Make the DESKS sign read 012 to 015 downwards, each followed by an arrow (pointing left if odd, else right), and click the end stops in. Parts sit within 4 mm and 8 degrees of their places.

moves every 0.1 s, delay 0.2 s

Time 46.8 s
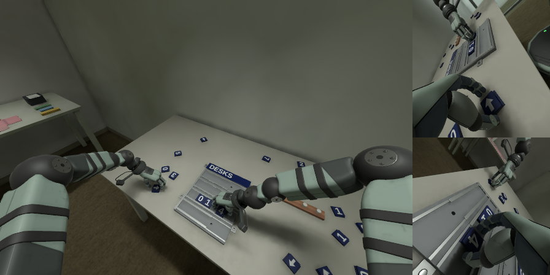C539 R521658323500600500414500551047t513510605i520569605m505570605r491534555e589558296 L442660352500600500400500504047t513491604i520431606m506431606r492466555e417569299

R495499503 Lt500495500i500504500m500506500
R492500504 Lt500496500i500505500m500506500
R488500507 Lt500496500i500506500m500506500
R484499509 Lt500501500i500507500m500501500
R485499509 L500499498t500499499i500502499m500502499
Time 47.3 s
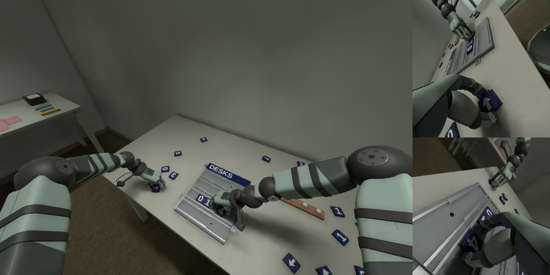C539 R518659325500600500414500551047t513510605i520569605m505570605r491534555e586559298 L442661353500600500400500504035t513485605i520437606m506437606r492466555e417570300

R489499506 L500498498t500493499i500503499m500504499r500500499
R494496502 L501494499t501486498i500504499m499506498r500500497
R499490500 L501489499t501483497i500506499m499507498
R507485500500504500500 L507485496t501485497i499507499r500500498
R515482502500508500500 L515481493500502500500t501485497i499508499m500508498r500500498
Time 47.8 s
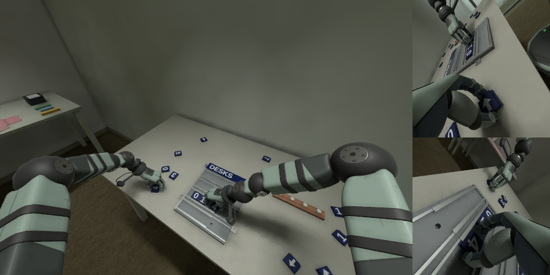C539 R512657328500600500414500551047t513510605i520569605m505570605r491534555e581558299 L442660352500600500400500504033t513484604i520439605m505439605r492466554e417568299

R530484506500516501500e522491487 L531479488500506501500r500500498
R546488511500525500500e530494483 L546477483500508501500i499508498r500500498
R556492513500530500500e531495481 L556478478500510500500
R559493513500532500500 L559481477500511500500r500500498
R559494513500533500500 L560487477500511500500
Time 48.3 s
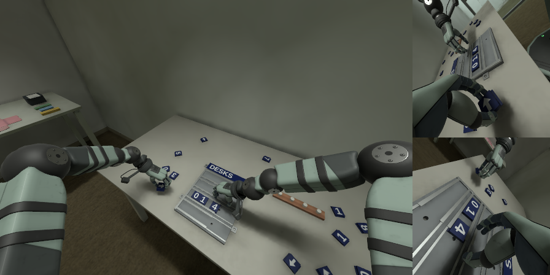C539 R527650332500600500433500574047t513510605i520569605m505570605r491534555e593553291 L457649347500600500401500512032t513484604i520439606m505439605r492466551e424555299

R559495514500533500500 L560493476500510500500
R559496515500533500500 L560498476500510499500r500499498
R560497515500533500500 L560500476500511499500e532501507
R560498514500533500500 L559503476500511500500e534505507
R560498514500533499500 L559504477500511500500
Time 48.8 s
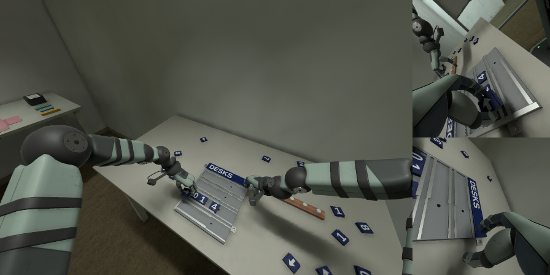C539 R558648340500600500487500599047t513510605i520569605m505570605r491534555e603550283 L489645336500600500405500532032t513484604i519439605m505439605r492465548e441550301

R558498514500533499500 L557506477500510500500r500499499
R558499514500533500500e500507504 L555508478500509499500
R558501514500533500500e499510507 L543509482500508499500
R558501514500533500500e496512511 L529507488500505499500
R557501515500533499500 L514504494500503500500
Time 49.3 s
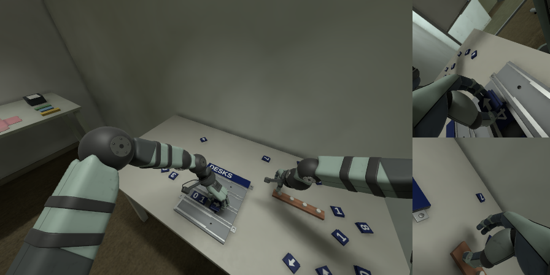C539 R591647349500600500547500588047t513510605i520569605m505570605r491534555e604552282 L520648324500600500413500549032t513484604i519439605m505439605r492464547e460555304

R558502514500533499500 L504501497
R557503514500532499500
R557504513500532499500
R549503511500527500500
R536502509501520500500e477527521
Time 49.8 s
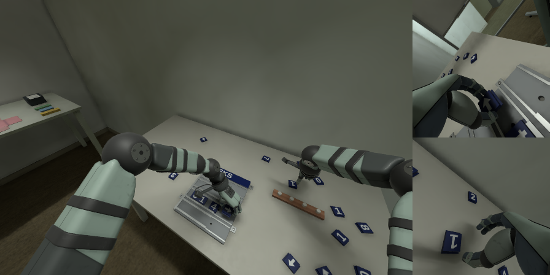C539 R622649356500600499589500546047t513510605i520569605m505570605r491534555e598562292 L526650322499600500415500553032t513484604i519439605m505439605r492464546e464556304

R527501506501515499500e476528520
R526501505500514499500e473539519
R525503504500514499500
R520502506502511499500e480562508
R514501504501508500500e492550498
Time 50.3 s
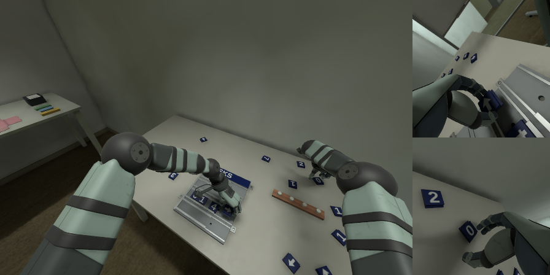C539 R641652361500600499599500512047t513510605i520569605m505570605r491534555e586581301 L526650322500600500415500552032t513484604i519439605m505439605r492464546e464556304

R505498501500505500500e500527496
hold
hold
hold
hold
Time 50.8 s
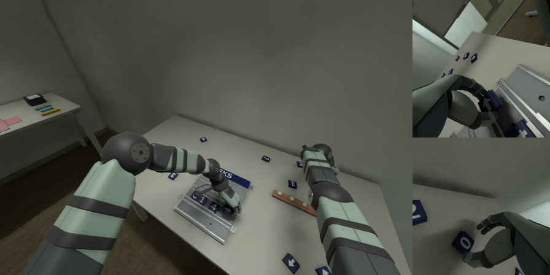C539 R646653363500600500600500501047t513510605i520569605m505570605r491534555e584595300 L525650322499600500415500553032t513484604i519439605m505439605r492464546e463556304

hold
R500506497500497500500e502499500 L499506498503501498500
R501513498500495500500e502499499 L499512498506501496500
R500517498500495500500e503506498 L499514498506501496500
R499516498 L499513499505501497500
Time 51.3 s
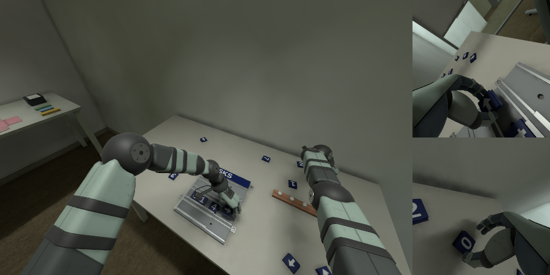C539 R646656363500600499600500505047t513510605i520569605m505570605r491534555e585594300 L525653322502600504415500553032t513484604i519439605m505439605r492464546e464557304

R499512497 L499511499
R499507497t500502500i500498500m500499501 L499508499
R499502497t500505500i500495500m500496501 L498504498
R498500497i500495500m500495500e499497500 L496502496
Rt500504500i500495500m500495500 L496502496498500501500
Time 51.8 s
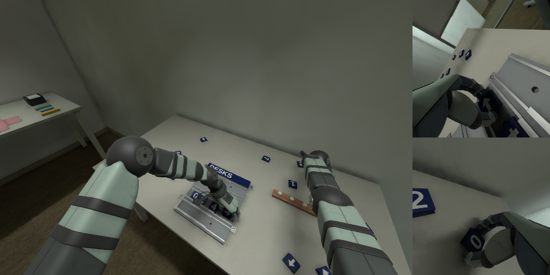C539 R647662364500600500600500507044t513511605i520567605m505569605r491534555e586598299 L526658322505600508416500554032t512484604i519439605m505440605r492464546e464559305

Rt500504500i500495500m500495500 L496502498497500502500t501489498i500505499m500506498
Rt500504500i500495500m500495500 L496502499496500503500t500496500i500502500m500502500
Rt500505500i500495500m500495500 L496501500495500503500t500501500i499500500m500499500
R498499497t500500499i500499500m500495500 L496501502496500503500i500499500
R498498497t500503500i500498500m500499500 L495500504497500502500t501501500
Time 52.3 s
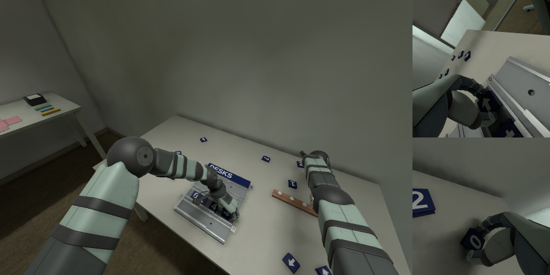C539 R647662364500600500600500507035t513514605i520561606m505562605r491534555e586597300 L524658321502600503416500554034t512485605i519438605m505439606r492464546e464561305

R498494497t500509499i499496499m500498499r500500499 L491498506i500499500m500499500
R498488497501499500500t501515497i499493498m500496498r500500497 L486497508500499501500t500503500i500497500m500497500
R492482496501495499500t501516497i499493498m500494498 L485497508502500504500t500506500i500494500m500492500r500501503
R484480494500490499500i500492498m500493498 L487497506505500507500t500505500m500494500r500502505
R475479493500484500500r500500498 L489496505506500509500t500502500r500502506
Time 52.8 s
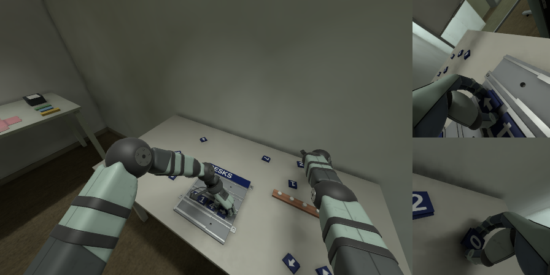C539 R646658363500600500600500510032t513516604i520561605m505561605r492534553e585588301 L519658325498600501416498554042t512489605i519435605m505434605r492464547e463560305

R468481492500479500500r500500498e515445487 L490496504506500509500r500501505
R463483492500475500500m500493498r500500498 L489497505505500508500r500500504
R456485493500470500500 L488499507503500505500
R449487492500466500500r500501498 L486500507
R446490491500465500500 L486500507
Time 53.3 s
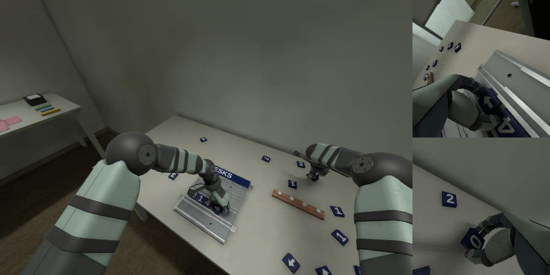C539 R629649361500600501587499549032t512516604i521560605m506561605r492534550e592558294 L513656329484598510417481553047t512491605i519432605m505431605r492466555e467555302

R447494490499464500500 L488499506
R449497491499464500500t502515497r500501498 L492499504
R448498492500464500500 L496499502
R449499492500465500500 L499498499
R448499492500464500500 L500496498i501502500
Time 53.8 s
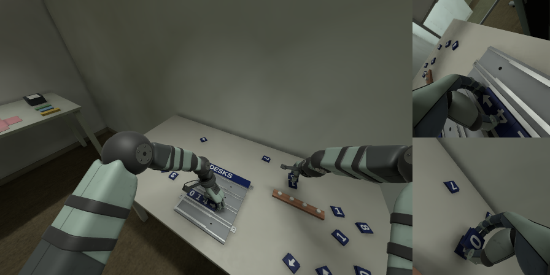C539 R601646357501600500539499592032t513516605i521560605m506561605r491536547e594545285 L509656332484598510418481553049t512491605i520429605m505429606r492466555e464555303

R448500492500464500500 L500491498m500502500
R449501492500464500500 L498488500500499498500
R448502491500464500500 L494487504497494494500
R449503492500465500500 L486488510495487490500
R448504492500464500500 L476489518495477488500i499500500
